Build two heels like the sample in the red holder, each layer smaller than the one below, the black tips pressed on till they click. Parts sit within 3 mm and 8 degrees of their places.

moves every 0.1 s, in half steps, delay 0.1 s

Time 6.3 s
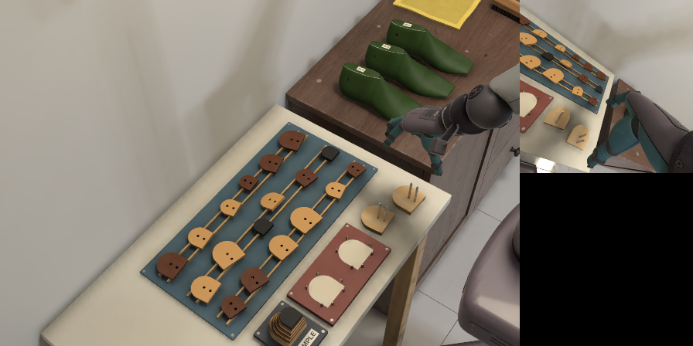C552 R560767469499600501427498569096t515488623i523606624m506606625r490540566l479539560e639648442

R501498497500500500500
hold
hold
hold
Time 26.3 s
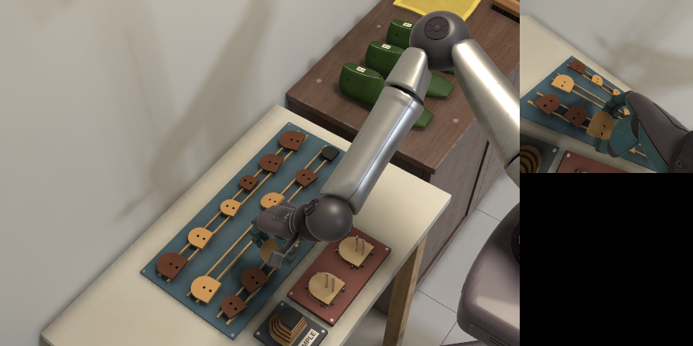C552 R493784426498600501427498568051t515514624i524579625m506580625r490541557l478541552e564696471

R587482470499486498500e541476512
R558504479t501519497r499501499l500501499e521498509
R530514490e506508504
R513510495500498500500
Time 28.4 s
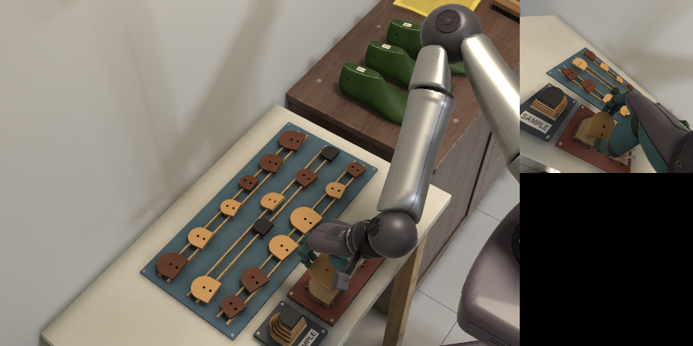C552 R514783415499600501422499562051t515514624i524579625m506579625r490542556l478542551e569694473

R502512499
R502518499
R502524499
R502534499
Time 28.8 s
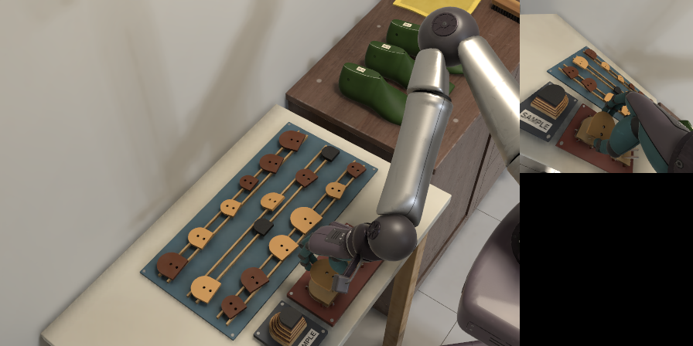C552 R514786414499600501422499562051t515514624i524579625m506579625r490542556l478542551e568695473

R504542499
R502544499e487538501
R502542499e490538502
R503534501
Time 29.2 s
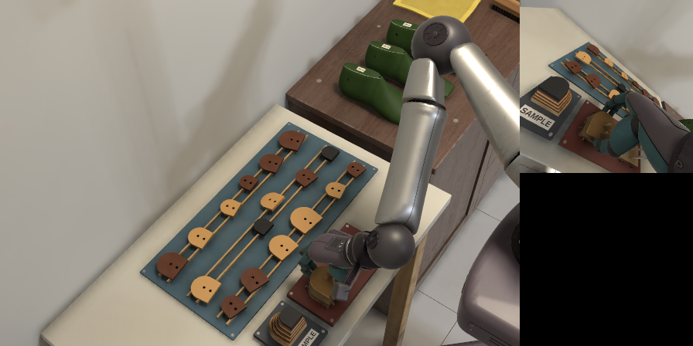C552 R514792414499600501422499562051t515514624i524579625m506579625r490542556l478542551e566700472

R503524501
hold
hold
hold
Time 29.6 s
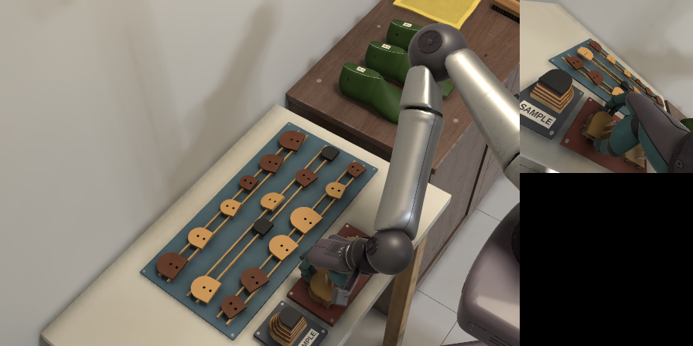C552 R514796415499600501422499562051t515514624i524579625m506579625r490542556l478542551e565704472

Rt501514498i499493499m500493499r500501500
R502498499t500505500i500498500m500498500
R502496499t500499500i500501500m500501500r500499500
R502494499t500497500i500503500m500503500r500499500
R503480503t500496500i500505500m500505500
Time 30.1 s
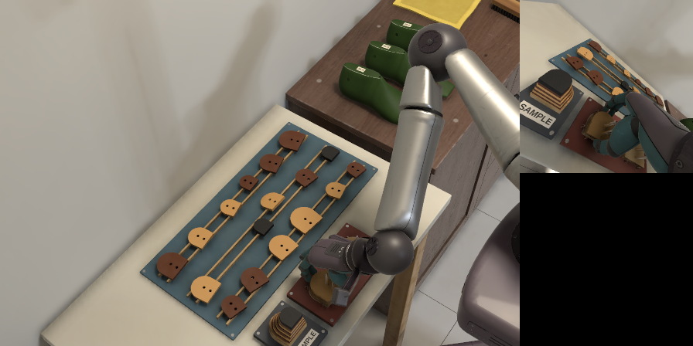C552 R514796415499600501422499562054t515512624i524580625m506581625r490542556l478542551e564704472

R505468513t500496500i500505500m500505500r500500503l501498503
R511460543500504500500t500498500i500503500m500503500r500499503l501497504e558458520
R517464580500506500500r500499507l500499503
R524476613500508500500l500499502
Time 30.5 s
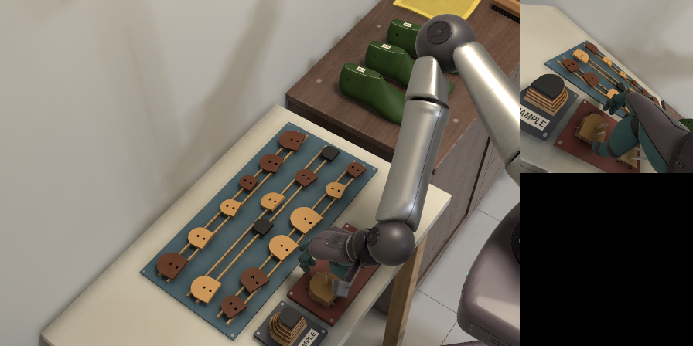C552 R514791418499600501422499563062t515508624i524585625m506585625r490541559l479540554e568700473

R522486636501510502500r500500504l500500502e631446527
R505494642501510502500r500500502e614456517
R478498640501512502500r500500502l500500502e584468510
R452500622500510500500r500500502e537480500
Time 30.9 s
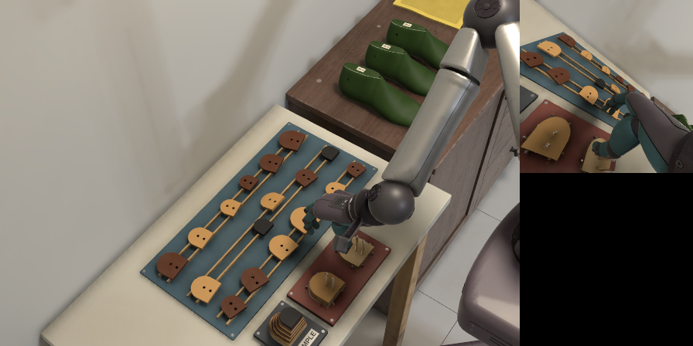C552 R516789439499600501426498567062t515508624i524585625m506585625r490540564l478540556e587691478

R434502599500510500500l500500502e501494497
R440512567e483510500
R459520538l501500501
R481520518
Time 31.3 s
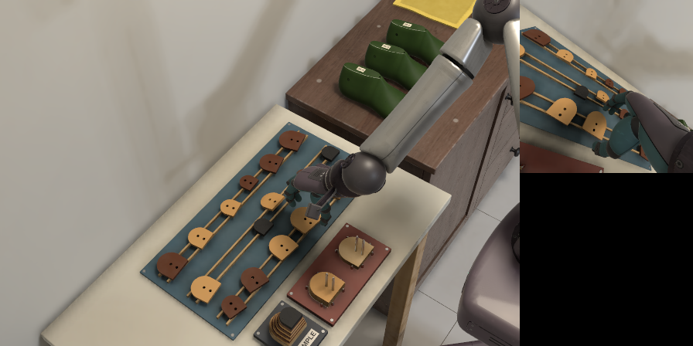C552 R507790454499600501429499570062t515508624i524585625m506585625r490540566l478540559e590689478

hold
R499504503l500499501
hold
hold
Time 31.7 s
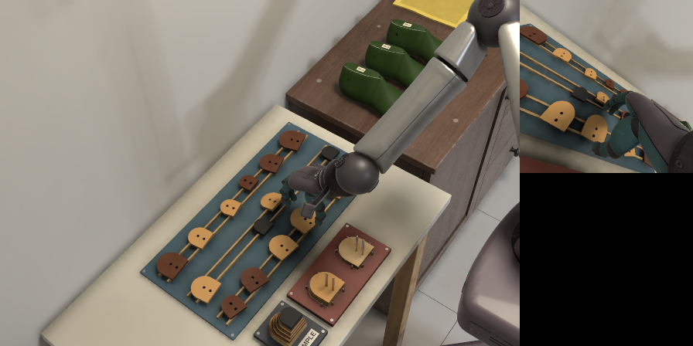C552 R505793456499600501429499571062t515508624i524585625m506585625r490540566l478539560e589691478

hold
R501516497
R501530497
R501540497
R499536498
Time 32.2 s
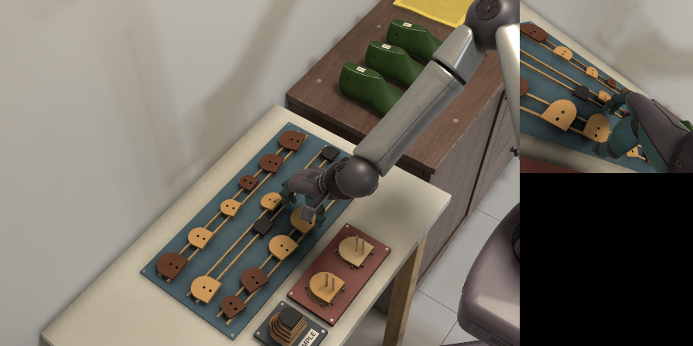C552 R505795456499600501429498571062t515508624i524585625m506585625r490540566l478539560e588693479

R500524500
R502512499
hold
hold
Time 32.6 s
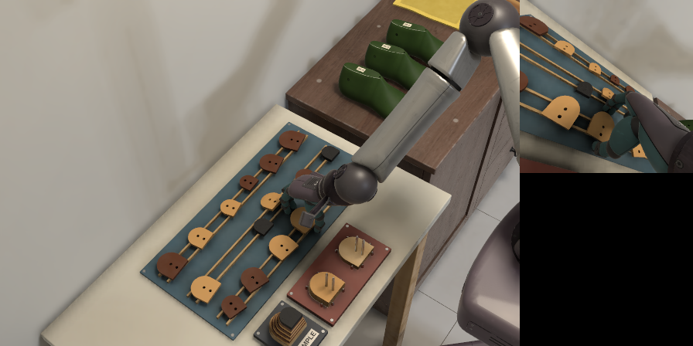C552 R505800456499600501429498571062t515508624i524585625m506585625r490540566l478539560e586697479

hold
Rt500505500i500495500m500495500
R503498497e503508501
Rt500505500i500495500m500495500
Rt500504500i500495500m500495500
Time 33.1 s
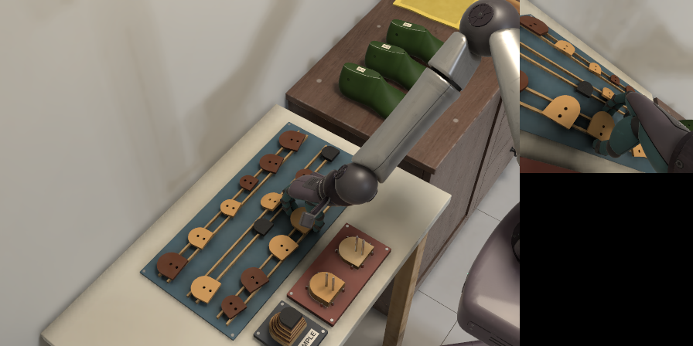C552 R505800456499600501429498571055t515512624i524581625m506581625r490540566l478539560e587697479

R502496499i500498500m500499500
R502490499t501511499i499496499m500496499r500500497l501501498
R504476499t501518498i499494499m500494498
R509458494i499492499m500493498r500500497l501501497
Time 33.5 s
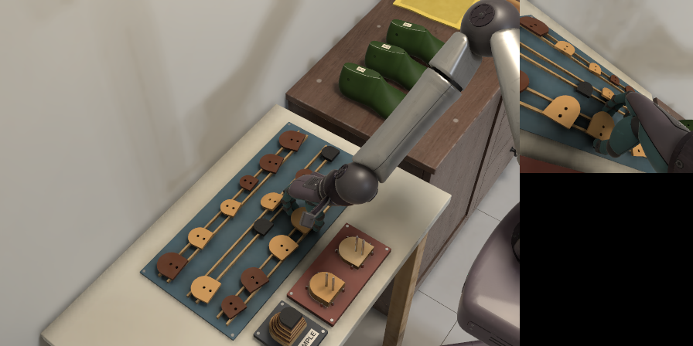C552 R505799456499600501429498571052t515513624i524580625m506580625r490540565l479539559e587697479

R528436478500494500500t501518497i499490499m500491498r500500497e529446491
R550420458500490500500r500500497l500500498e545432489
R575426440500486500500r500500497l500500498e558434488
R587440431500484500500r500500497l500500498e560442489
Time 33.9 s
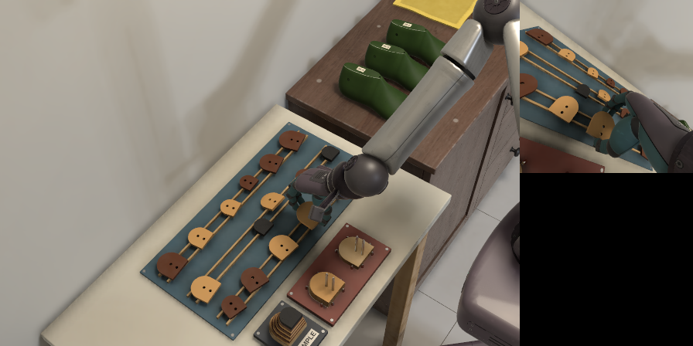C552 R510789452499600501427498569051t515514624i524579625m506580625r490540561l479540556e591690478

R580460436500486500500e550460491
R562472450500488500500r500501497l500501498e538472492
R539484469
hold
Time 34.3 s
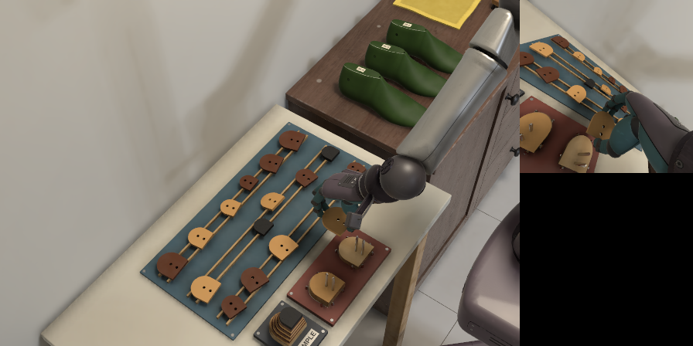C552 R522782442498600501422498563051t515514624i524579625m506580625r490541558l478541553e599682477

Rr500501499l500501498
hold
hold
Rr499501499
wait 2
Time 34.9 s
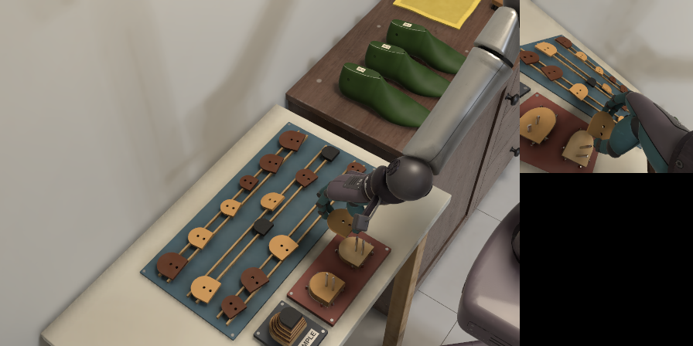C552 R523782441498600501422498562051t515514624i524579625m506580625r490542556l478542551e601681476

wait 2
R514498486
R526498473
R535500464500498500500
R536502462e500514504
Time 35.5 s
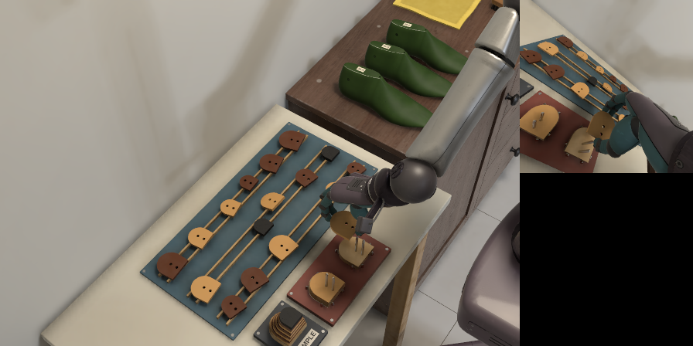C552 R526782439498600501422498562051t515514624i524579625m506580625r490542556l478542551e601681476

R528504472
R517506483
R508508493
R503510497
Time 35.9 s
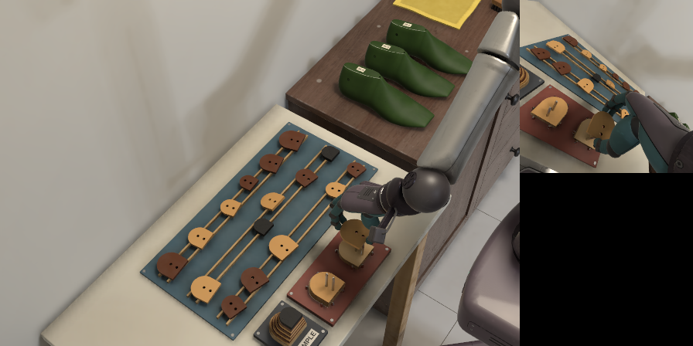C552 R530782435498600501421498561051t515514624i524579625m506580625r490542556l478542551e601683477

R504512499
R502512499
R502518499
R501524497
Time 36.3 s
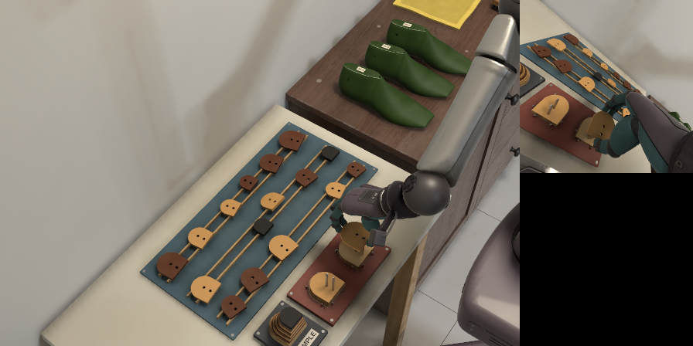C552 R530784435498600501421498561051t515514624i524579625m506580625r490542556l478542551e600685477

R501536497
R501542497e485550510
R502546499
R502544499
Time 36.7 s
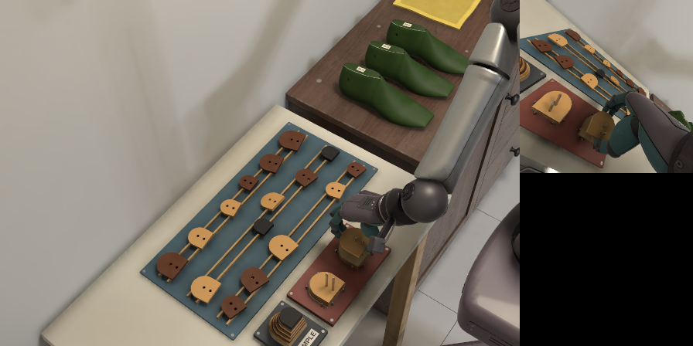C552 R530790435499600501421498561051t515514624i524579625m506580625r490542556l478542551e598690479

R502534499
R502524499
R502512499
R502506499
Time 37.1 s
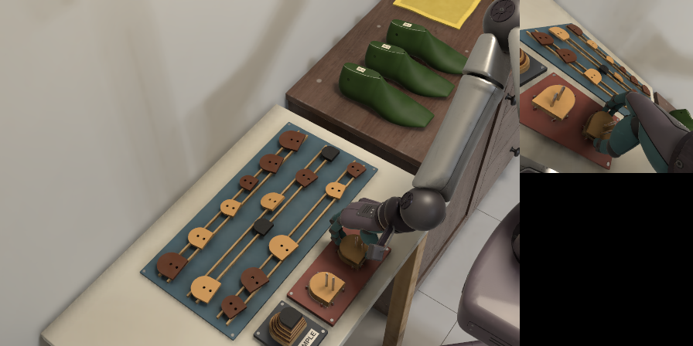C552 R530796435499600501421498561051t515514624i524579625m506580625r490542556l478542551e596696480

Rt500518497r500501500
hold
hold
Rt500509499i500495499m500495499
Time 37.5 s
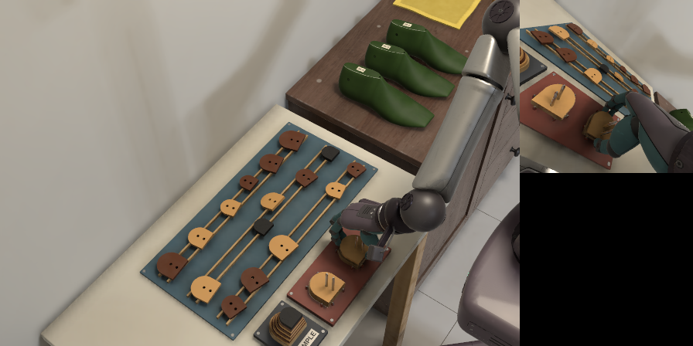C552 R530796435498600501421498561051t514514624i524579625m506579625r490543556l478542551e596697480

R502498499t501500500i500501500m500500501r500499500
R502496499t501498500i500503500m500502500
R502492499t500497500i500504500m500504500
R501478497t500498500
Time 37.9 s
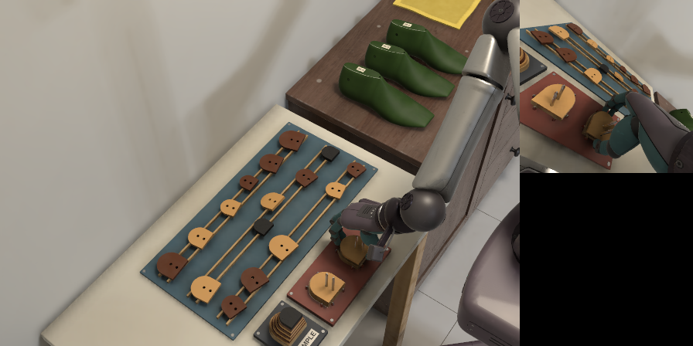C552 R530796435498600501421498561055t515511624i524581625m506581625r490542556l478542551e596697480

R501456497r500500501l500500501e512460493
R502422499r500500503l500498504e525426481
R499394503r500499503l500499503e539394469
R492388523502498499500r500498507l501498505e557376458
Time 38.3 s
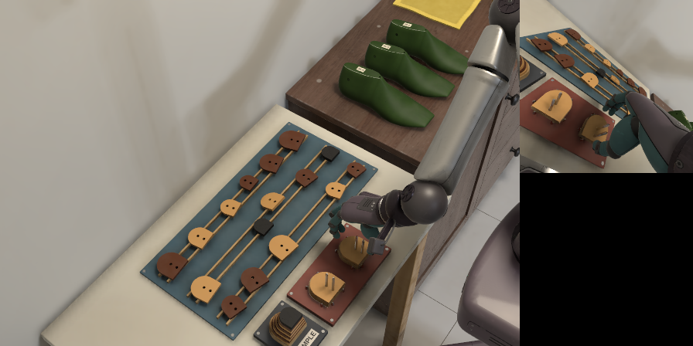C552 R530788435498600501421498562059t515510624i524583625m506583625r490542558l478540553e598691479

R482400548500496500500r500499505l501500503e571382450
R468442586500492500500r500500504l500501503e569422462
R456484617500490500500r500500502l500500502e552462479
R449516637500488500500r500500502e531498496
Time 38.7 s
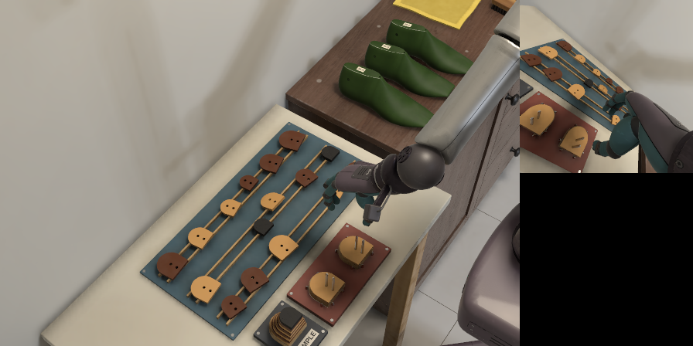C552 R526774443499600501420498560059t515510624i524583625m506583625r490541564l478540557e607673472

R446528646501488502500e510512504
R445532649501488502500r500500501l501500501e495514509
R445532649501488502500e476514510
R445534649501488502500l501499501e458512508
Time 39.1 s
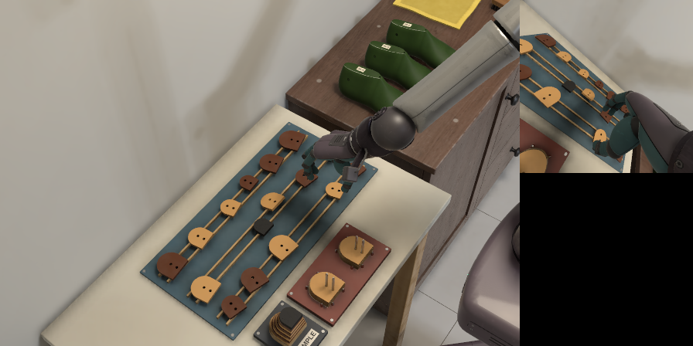C552 R517779466499600501416499554059t515510624i524583625m506583625r490540566l479540559e610673472

R447534644501490502500e441506504
R452530629501490502500e431502500
R458524611500492500500e420494493
R462520599501492502500e422498492
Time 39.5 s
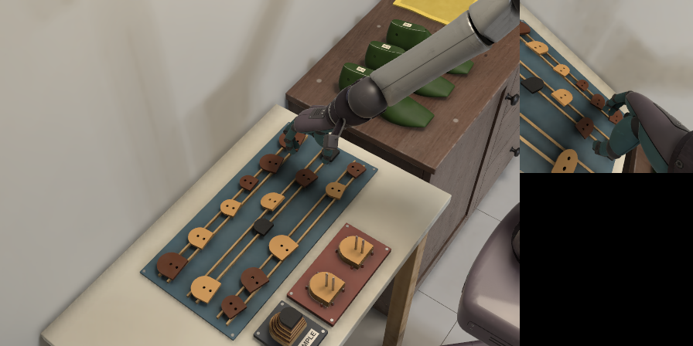C552 R509785489499600500413499549059t515510624i524583625m506583625r490540566l479539560e602674473

R463516596503492501500e454530510
R463518596e503582535
R468522586503494501500e527610547
R480530564e524598538
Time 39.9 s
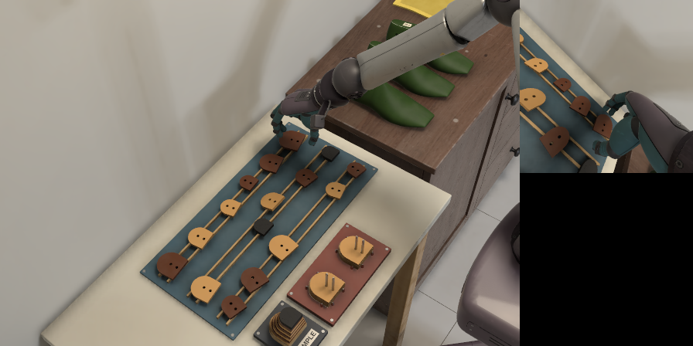C552 R502788504499600501411498545059t515510624i524583625m506583625r490540566l479539560e593677474

R489532537501496502500e506564521
R495524515
hold
hold
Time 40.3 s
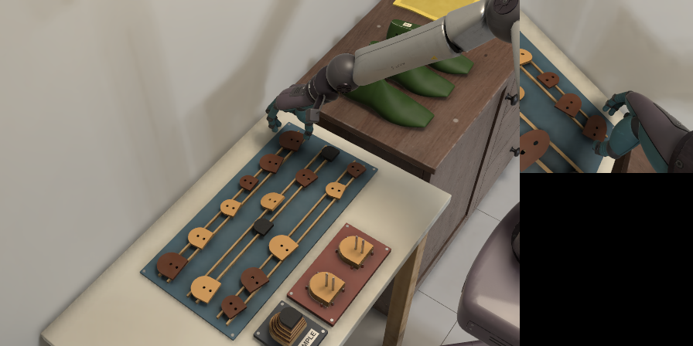C552 R500792511498600501410498544059t515510624i524583625m506583625r490540566l479539560e596690479

hold
hold
R500514500500496500500
R498530501500492500500
R498538501
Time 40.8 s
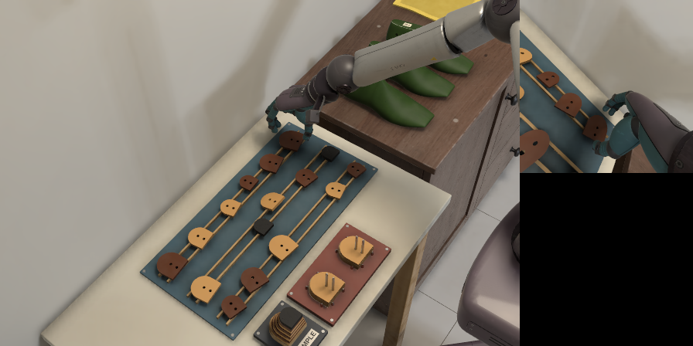C552 R500793511498600501410498543059t515510624i524583625m506583625r490540566l479539560e596691479

R499536498
R499524498
R501512497
hold
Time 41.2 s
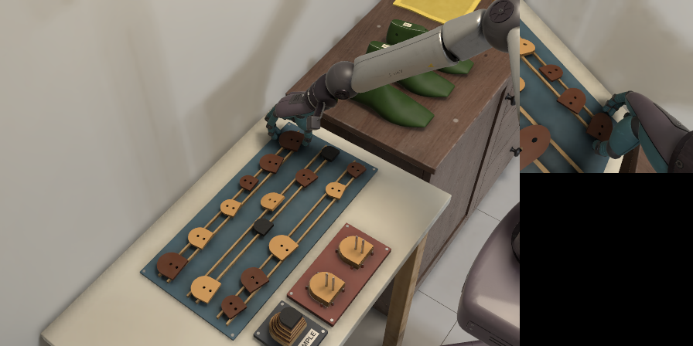C552 R500799511498600501408498540059t515510624i524583625m506583625r490540566l479539560e596697480

hold
hold
Rt500506500i500494500m500495500
R501498497
Rt500505500i500495500m500495500
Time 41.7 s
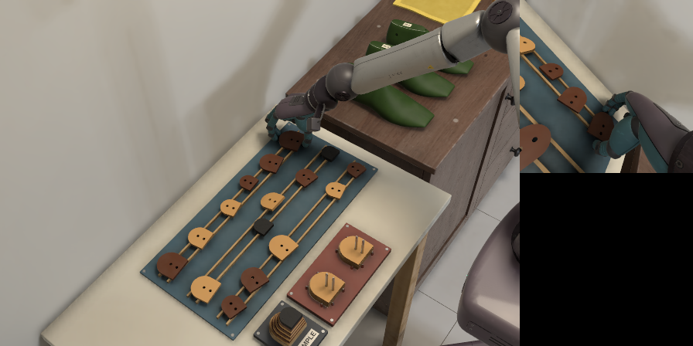C552 R500800511498600501409498540056t515511624i524582625m506582625r490540566l479539560e596697480

Rt500499500i499500500m500496500
R501494497t500506500i499498500m500498500r500500499l500500499
R500490496t501514498i499494499m500496499r500500497l500500498
R503478492t501519497i499492499m500494498l501500497
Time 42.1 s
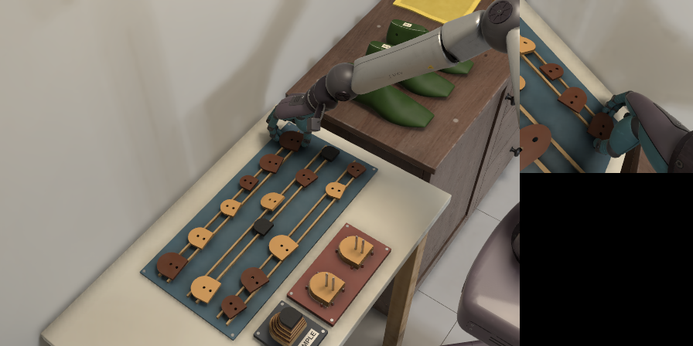C552 R500799511498600501409498540050t515514624i523579625m506578625r490540566l479539559e596697480

R506470483r500500497
R513466463502504499500t501517497i499490499m500491498r500500497l501501497
R522470437500506500500r500500497e474410472
R529474415499508498500r500500497l500500498e487418473
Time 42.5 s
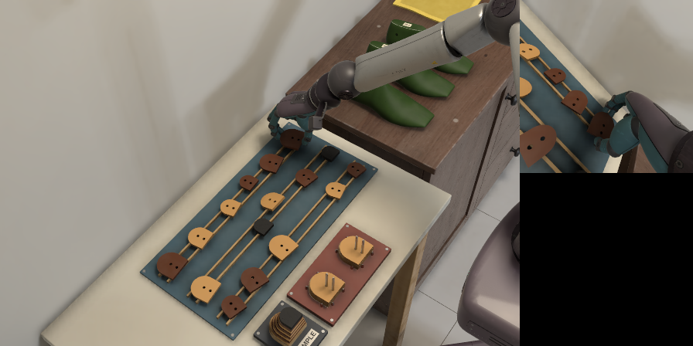C552 R501795508498600501409498541048t515516624i523579625m506578625r490540562l479539555e596692479

R537478399497510499500r500500497l500500498e530456488
R539478388497512499500
R542476378500514500500
R544472368501514502500r500501498l500501498e569520507
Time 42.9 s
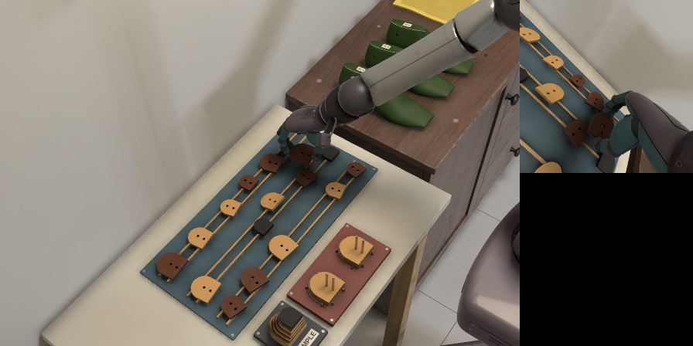C552 R507792492499600500411499546048t515515624i523578625m506578625r490540559l479540553e598682477

R546470361501514502500e561520506
R547468359501514502500e545516504
R548470356500514500500r499501499l500501499e525512503
R549470358500514500500e507510501
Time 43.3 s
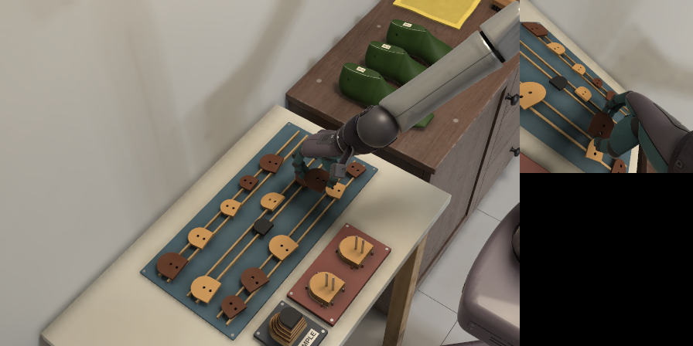C552 R514787470498600501415498553048t515515624i523578625m506578625r490541557l479541551e609685478

R547474363500514500500e489510504
R543476375500514500500r500502499e474510504
R535480398e467508503
R527484422499508498500e469508504
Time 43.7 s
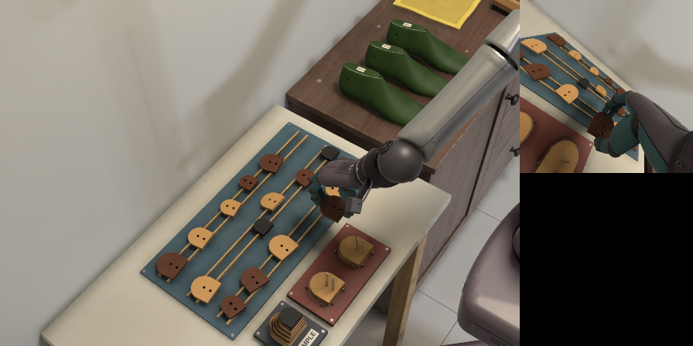C552 R521783449498600501420498560048t515515624i523578625m506578625r490543556l478541551e609687478

R518490452e477504503
R511496474
hold
hold
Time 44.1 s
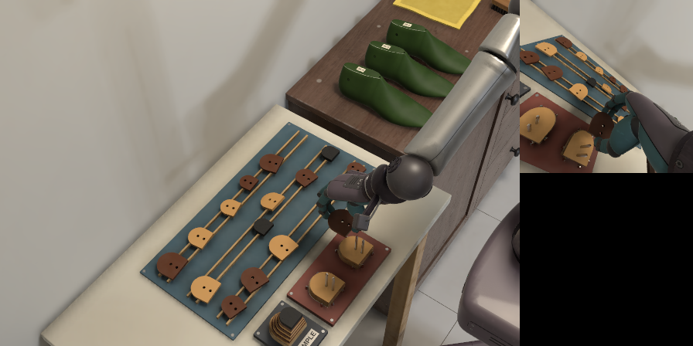C552 R524782441498600501421498562048t515515624i523578625m506578625r490543556l478541551e605688479

hold
hold
R514498486
R525498475500498500500
R535500464
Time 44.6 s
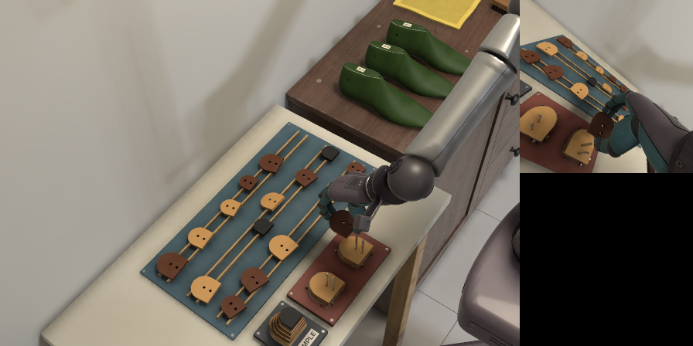C552 R525782440499600501421498562048t515515624i523578625m506578625r490543556l478541551e605688479

R537502464e506512504
R528504472500498500500e503516503
R517506483e501516504
R508508493e499512503
